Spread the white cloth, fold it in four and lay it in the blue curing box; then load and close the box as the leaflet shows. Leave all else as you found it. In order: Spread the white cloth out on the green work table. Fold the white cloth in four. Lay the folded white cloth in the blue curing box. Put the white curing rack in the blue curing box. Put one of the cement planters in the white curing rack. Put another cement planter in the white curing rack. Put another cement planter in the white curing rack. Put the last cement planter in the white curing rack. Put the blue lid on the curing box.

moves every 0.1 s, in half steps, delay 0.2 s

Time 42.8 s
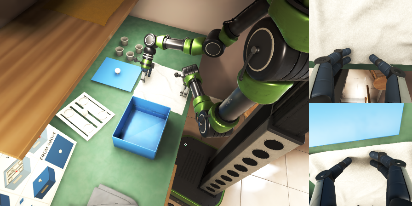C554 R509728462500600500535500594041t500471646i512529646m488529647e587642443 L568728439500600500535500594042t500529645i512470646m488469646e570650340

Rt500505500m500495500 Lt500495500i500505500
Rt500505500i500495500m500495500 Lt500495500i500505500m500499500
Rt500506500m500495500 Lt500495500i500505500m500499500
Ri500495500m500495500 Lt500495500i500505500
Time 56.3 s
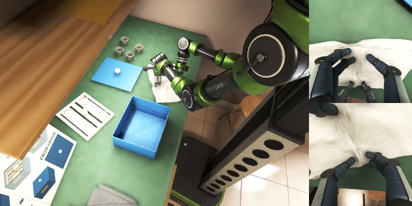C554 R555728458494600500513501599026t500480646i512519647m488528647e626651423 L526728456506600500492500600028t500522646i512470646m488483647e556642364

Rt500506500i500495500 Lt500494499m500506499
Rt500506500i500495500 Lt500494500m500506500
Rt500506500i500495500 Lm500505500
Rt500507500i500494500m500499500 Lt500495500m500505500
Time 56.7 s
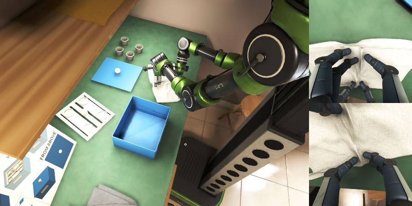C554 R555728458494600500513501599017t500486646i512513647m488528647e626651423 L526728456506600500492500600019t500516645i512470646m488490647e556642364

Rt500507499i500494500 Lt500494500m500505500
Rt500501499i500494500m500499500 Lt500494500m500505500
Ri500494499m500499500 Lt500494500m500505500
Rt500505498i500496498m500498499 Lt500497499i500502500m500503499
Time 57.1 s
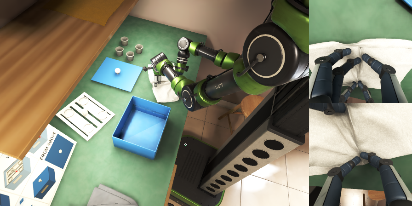C554 R555728458494600500513501599009t500492646i512507647m488529647e626651423 L526728456506600500492500600011t500511646i512470646m488495647e556642364

Rt500515494i500490495m500490498 Lt500486493i500512497m500511494
Rt500524488i500483491m500483496 Lt500477487i500520495m500519490
Rt500526484i500479488m500481494 Lt500474484i500522494m500522487
Ri500478489 Lt500478486m500521488
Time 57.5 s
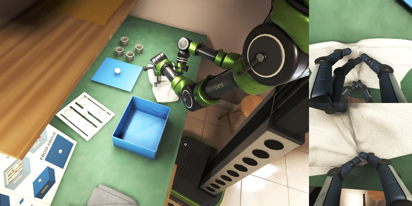C554 R555728458494600500513501599006t500493645i512506647m488526646e626651423 L526728456506600500492500600006t500508645i512471646m488497647e556642364

Rt500522486m500492497 Lt500478486m500522488
R502498498m500492498 L502500496t500478487i500507498
R502488498 L502490496
R502474498 L502476496
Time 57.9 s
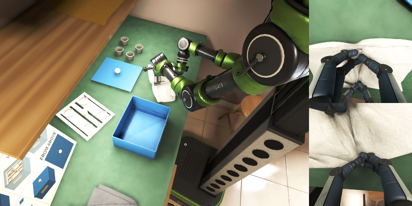C554 R555728458494600500513501599000t500498643i512506647m488514643e626651423 L526728456506600501493500600000t500503643i512486643m488497646e556642364

R502458498 L502460496m500523488
R502458498i500477488 L502456496
R502464498 L502464496i500507498
R502478498 L502478498
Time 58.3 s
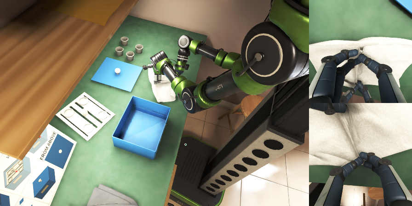C554 R555724458494600499513501599000t500499643i512506647m488514643e627651422 L526724456506600500493500600000t500503644i512486643m488497647e557643362

Li500508497
Lt500478486
hold
L500498498
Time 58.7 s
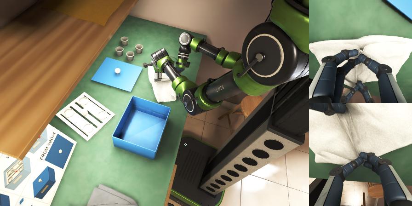C554 R555720458494600499513501599000t500499643i512506647m488514643e627651422 L526720456506600500493500600000t500503644i512487643m488497647e557644361

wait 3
L500498498
hold
hold
R502506498 L500506498
R502516498 L500516498
R502530498 L502528498
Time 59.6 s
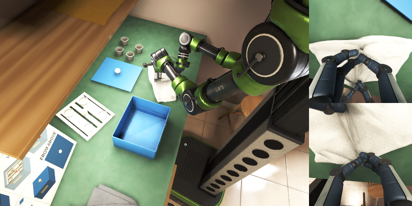C554 R555720458494600499513502599000t500499643i512506647m488514643e627651422 L526720456506600500493500600000t500503644i512487643m488497647e557644361

R500538498t500521487 L502538498t500479487m500523488
R500538498t500510493i500488493m500498499 L502536498t500489493i500502500m500512493
R500528498t500488500i500508498m500508502 L500528498t500511500i500492502m500490498
R500516498t500476502i500522500m500515503 L502516498t500524502i500485503m500480499
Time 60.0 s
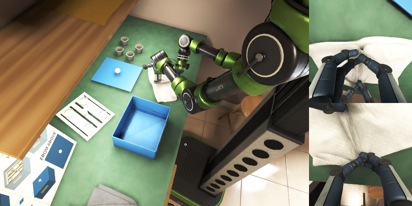C554 R555725458494600499513502599000t500499643i512506647m488514643e627651422 L526725456506600500493500600000t500503644i512487643m488497647e557643362

R502506498t500472504i500523501m500515504 Lt500528503i500485503m500479500
Rt500479502i500518501m500510502 Lt500521502i500488502m500478501
Rt500490501i500513501m500508502 Lt500514501i500490502m500482501
Rt500497500i500510500m500508501 Lt500509500i500491502m500486500
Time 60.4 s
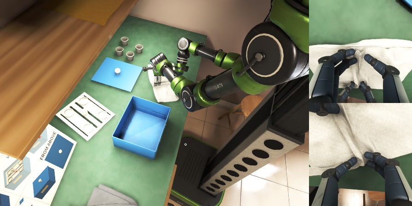C554 R555728458494600499513501599026t500479645i512520646m488523645e626651423 L526728456506600501492500600024t500521645i512477645m488482646e556642364

Rt500499500m500508502 Lt500506500m500490500
Rm500509502 Lt500500499i500496501m500496500
Lt500490499i500503500m500508500
Ri500501501m500509502 Lt500480496i500511498m500517498
